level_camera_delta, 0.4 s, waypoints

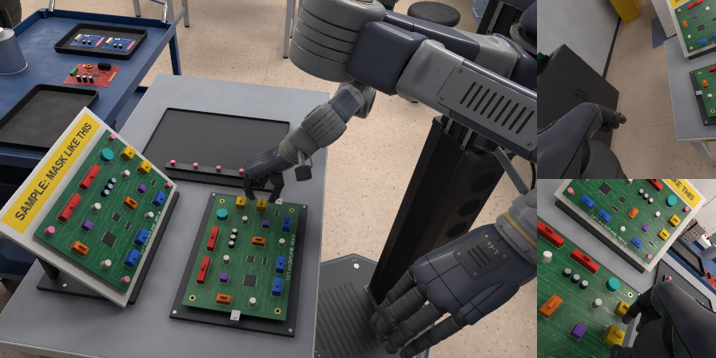R 11 687 637, 0 100 0, -99 0 14, 17, tips 15 24 125, 15 69 126, 7 43 73, -10 40 65, -21 39 59. L 200 443 237, 0 100 0, 94 0 33, 96, tips 15 12 123, 21 -106 124, 4 -106 125, -13 -107 122, -28 -104 102. Base. Camera 751, 3 70 71, 100 -4 0

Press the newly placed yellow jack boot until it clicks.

R522499499500500500501t500500499i500500500m500501501r500500501l500500500 L500500500500500500500
